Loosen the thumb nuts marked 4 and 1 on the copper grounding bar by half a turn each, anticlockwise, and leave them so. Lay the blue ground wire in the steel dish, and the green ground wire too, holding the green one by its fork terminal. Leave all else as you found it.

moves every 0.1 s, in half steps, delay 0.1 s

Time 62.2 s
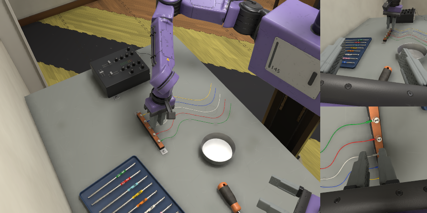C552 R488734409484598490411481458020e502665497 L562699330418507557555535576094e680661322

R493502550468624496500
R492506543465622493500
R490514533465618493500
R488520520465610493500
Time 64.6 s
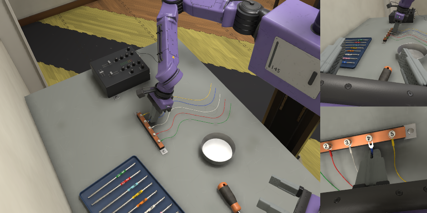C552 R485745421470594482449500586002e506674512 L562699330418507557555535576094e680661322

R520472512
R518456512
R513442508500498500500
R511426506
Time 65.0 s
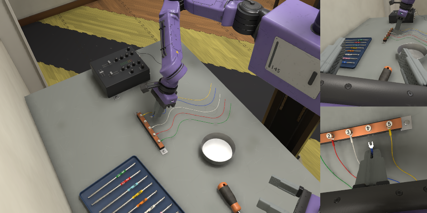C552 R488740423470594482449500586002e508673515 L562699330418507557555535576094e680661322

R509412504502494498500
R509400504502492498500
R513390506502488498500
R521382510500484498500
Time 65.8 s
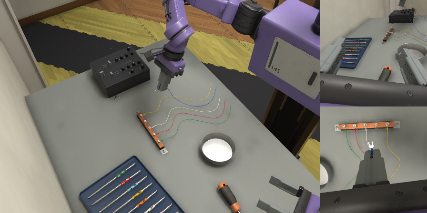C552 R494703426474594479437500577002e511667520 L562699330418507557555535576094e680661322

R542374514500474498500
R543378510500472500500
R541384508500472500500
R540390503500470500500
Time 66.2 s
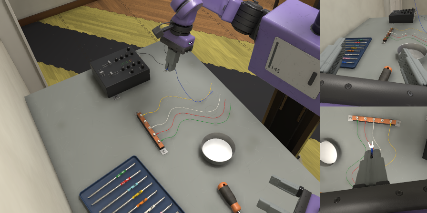C552 R502681428478594475425500566002e512662520 L562699330418507557555535576094e680661322

R540396501500470498500
R540402495500470500500
R541412489498472500500
R542422479498474502500
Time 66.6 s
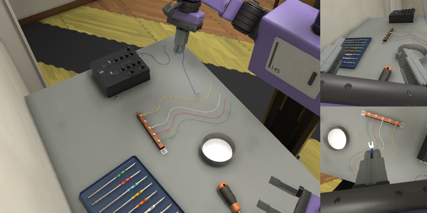C552 R509663428483594471415500552002e511655516 L562699330418507557555535576094e680661322

R547432468498476502500
R552442453498478502500
R556452441498480500500
R558460429498482500500
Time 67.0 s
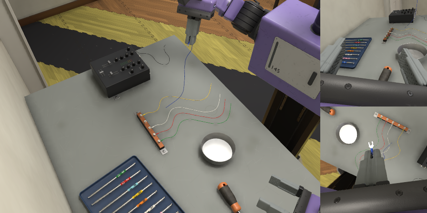C552 R517651422486594468408500539002e511647509 L562699330418507557555535576094e680661322

R559468421498486500500
R560476416498490502500e496464414
R561484414498492502500
R559490413
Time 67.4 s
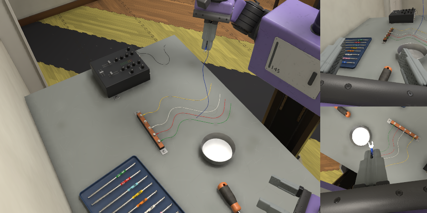C552 R527646408489594467405500532002e510639496 L562699330418507557555535576094e680661322

R554494416
R551496420
R544496427
R539498434
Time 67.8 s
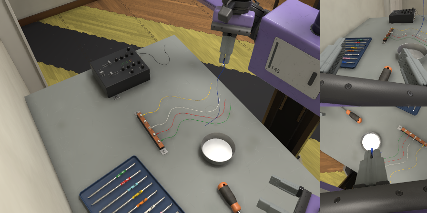C552 R537644394489594466405499530002e512634481 L562699330418507557555535576094e680661322

R531498445
R522500459
R513500474
R506500487
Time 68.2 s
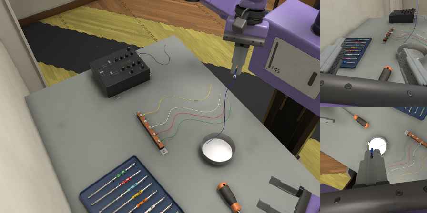C552 R542644384489593466405499530002e514631471 L562699330418507557555535576094e680661322

hold
hold
hold
hold
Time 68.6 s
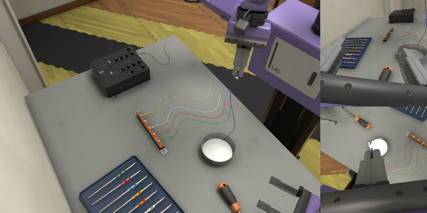C552 R543644383489593466405500530002e515630469 L562699330418507557555535576094e680661322

hold
hold
hold
hold
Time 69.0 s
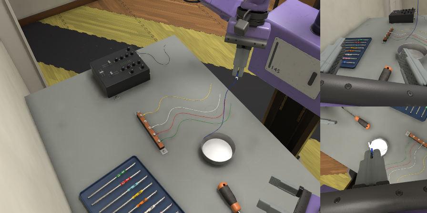C552 R543644383489593466405500530002e515630469 L562699330418507557555535576094e680661322

hold
hold
hold
hold
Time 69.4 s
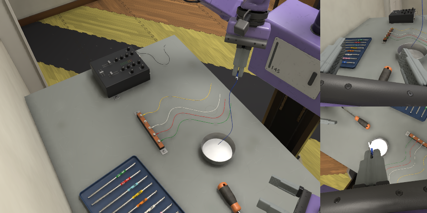C552 R543644383489593466405500530002e515630469 L562699330418507557555535576094e680661322

hold
hold
hold
hold
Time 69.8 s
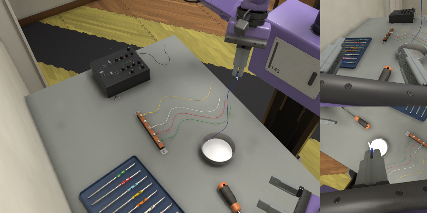C552 R543644383489593466405500530002e515630469 L562699330418507557555535576094e680661322

hold
hold
hold
hold
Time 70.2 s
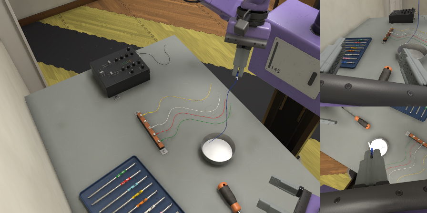C552 R543644383489593466405500530002e515630469 L562699330418507557555535576094e680661322

hold
hold
hold
hold
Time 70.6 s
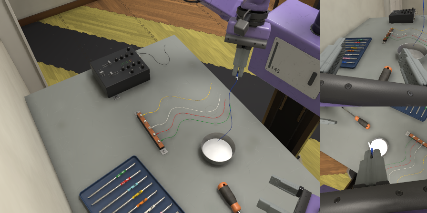C552 R543644383489593466405500530002e515630469 L562699330418507557555535576094e680661322

hold
hold
hold
hold
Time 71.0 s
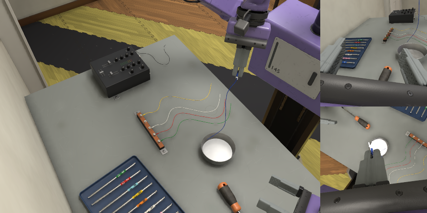C552 R543644383489593466405500530002e515630469 L562699330418507557555535576094e680661322

hold
hold
hold
hold
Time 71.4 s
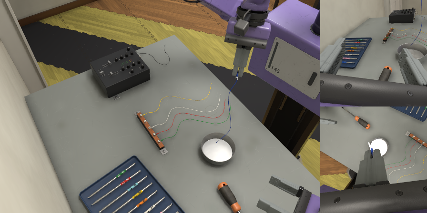C552 R543644383489593466405500530002e515630469 L562699330418507557555535576094e680661322

hold
hold
hold
hold
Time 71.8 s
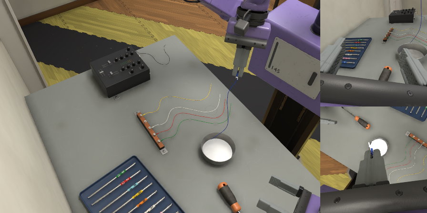C552 R543644383489593466405500530002e515630469 L562699330418507557555535576094e680661322

hold
hold
hold
hold
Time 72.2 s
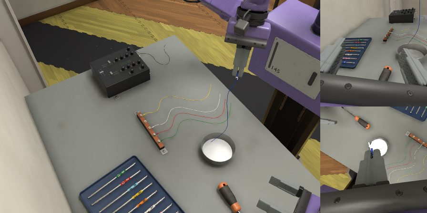C552 R543644383489593466405500530002e515630469 L562699330418507557555535576094e680661322

hold
hold
hold
hold
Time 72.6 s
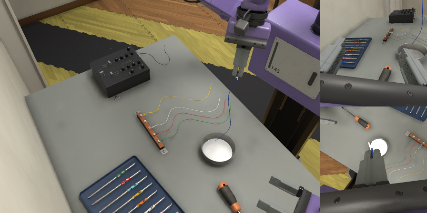C552 R543644383489593466405500530002e515630469 L562699330418507557555535576094e680661322

hold
hold
hold
hold
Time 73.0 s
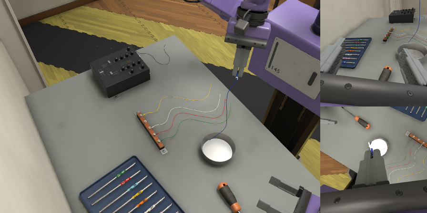C552 R543644383489593466405500530002e515630469 L562699330418507557555535576094e680661322

hold
hold
hold
hold
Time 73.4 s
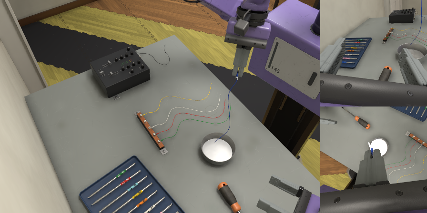C552 R543644383489593466405500530002e515630469 L562699330418507557555535576094e680661322

hold
hold
hold
hold
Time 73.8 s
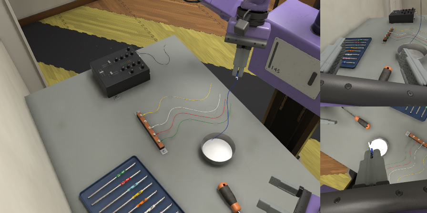C552 R543644383489593466405500530002e515630469 L562699330418507557555535576094e680661322

hold
hold
hold
hold
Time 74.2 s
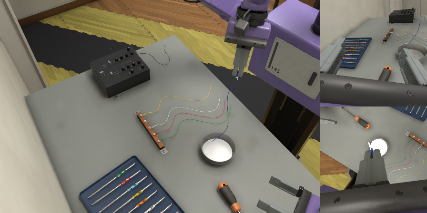C552 R543644383489593466405500530002e515630469 L562699330418507557555535576094e680661322

hold
hold
hold
hold
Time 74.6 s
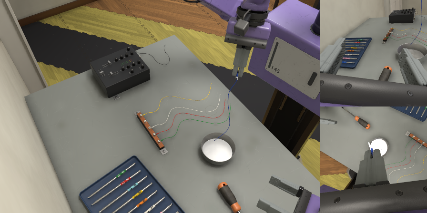C552 R543644383489593466405500530002e515630469 L562699330418507557555535576094e680661322

hold
hold
hold
hold
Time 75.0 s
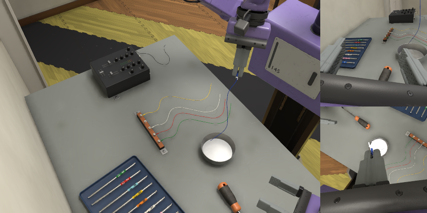C552 R543644383489593466405500530002e515630469 L562699330418507557555535576094e680661322

hold
hold
hold
hold
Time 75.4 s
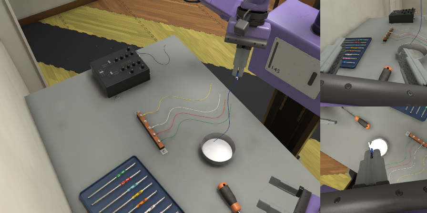C552 R543644383489593466405500530002e515630469 L562699330418507557555535576094e680661322

hold
hold
hold
hold
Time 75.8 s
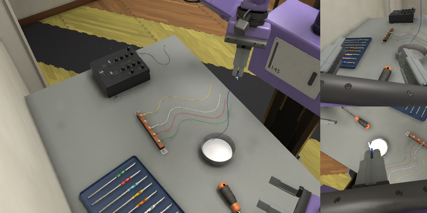C552 R543644383489593466405500530002e515630469 L562699330418507557555535576094e680661322

hold
hold
hold
hold
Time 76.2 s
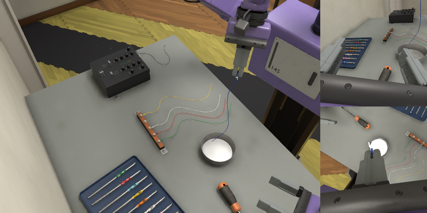C552 R543644383489593466405500530002e515630469 L562699330418507557555535576094e680661322

hold
hold
hold
hold
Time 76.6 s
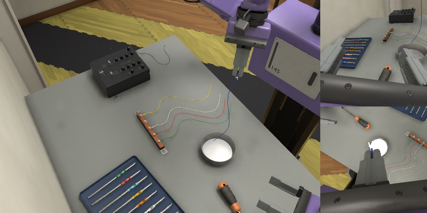C552 R543644383489593466405500530002e515630469 L562699330418507557555535576094e680661322

hold
hold
hold
hold
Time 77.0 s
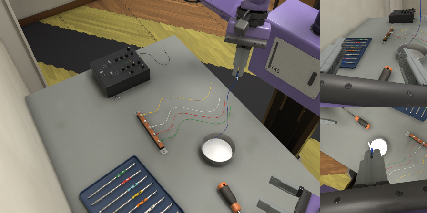C552 R543644383489593466405500530002e515630469 L562699330418507557555535576094e680661322

hold
hold
hold
hold
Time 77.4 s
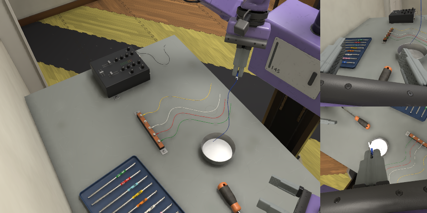C552 R543644383489593466405500530002e515630469 L562699330418507557555535576094e680661322

R495512503
R491526504
R484554507
R478576508
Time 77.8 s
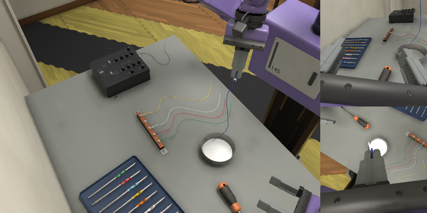C552 R542647384489593466405500530002e514631470 L562699330418507557555535576094e680661322

R473594501
R474600489500500498500
R479600470
R486598455500502498500
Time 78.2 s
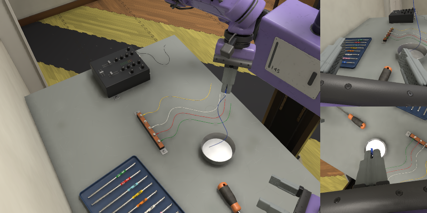C552 R537663383489593466405500530002e508639473 L562699330418507557555535576094e680661322

R495596448498508498500
R503596450497514495500
R511598463496524491500e488552463
R519600477496532489500e487556471
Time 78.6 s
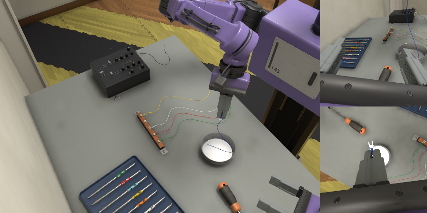C552 R536680375489593466406502535002e506647467 L562699330418507557555535576094e680661322

R525600497494538487500
R529598509495540485500
R531596522495542485500
R531596532495542483500
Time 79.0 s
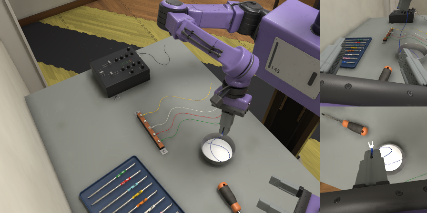C552 R541698374489593466417511555002e503657464 L562699330418507557555535576094e680661322

R528598538495542485500
R523600541495542485500
R513600539497542485500
R505602538497542483500
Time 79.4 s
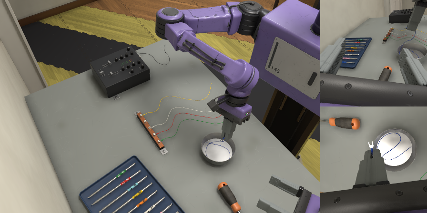C552 R545715380489593465435520574002e501667466 L562699330418507557555535576094e680661322

R496604532497540485500
R489604526496536487500
R484592519496530489500e500562531
R483578513498524491500
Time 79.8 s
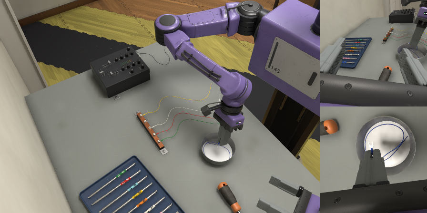C552 R544733385489593466457526586002e500677471 L562699330418507557555535576094e680661322

R486560510497518493500
R489544506499512496500
R493524503
hold
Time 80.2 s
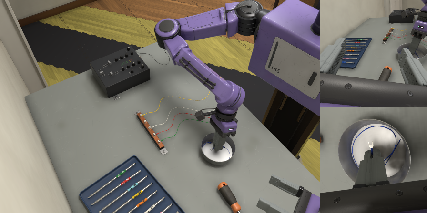C552 R542743387489593466467529590002e501685475 L562699330418507557555535576094e680661322

hold
hold
R500500500500500500518
hold
hold
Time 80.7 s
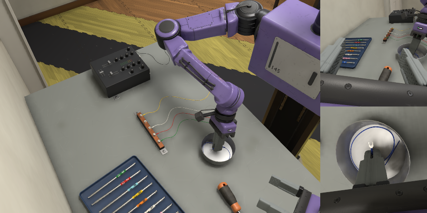C552 R542744387489593466467529590004e501686475 L562699330418507557555535576094e680661322

hold
R500498500
R500488500
R500472502
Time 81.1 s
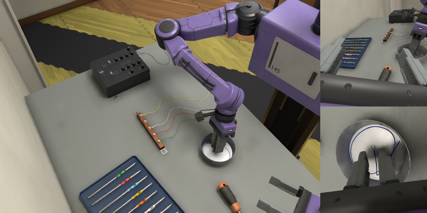C552 R542744387490593466467529590020e501686475 L562699330418507557555535576094e680661322

R498444502501498504500
R491420504505496507500
R464416510510490514500
R431430520513488517500
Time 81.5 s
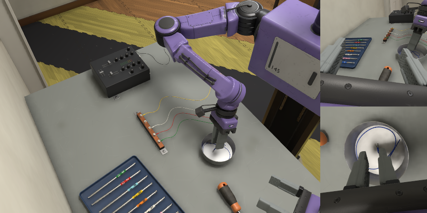C552 R541736387488594467466528590020e500681475 L562699330418507557555535576094e680661322

R399460528515486519500
R382488533515488517500
R373510536513488517500
R373520536514488515500
